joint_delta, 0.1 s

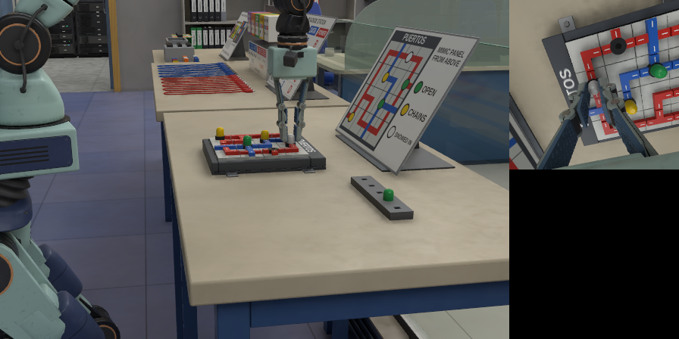R joints 8 37 6 92 -4 51 -76, 564 -36 915, -1 0 -100, -97 26 1, 16. Torso joints 350. Base. Camera -74 -1249 1217, 40 88 -27, 91 -42 0

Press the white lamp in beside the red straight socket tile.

R501496501499500506500492 B500500500
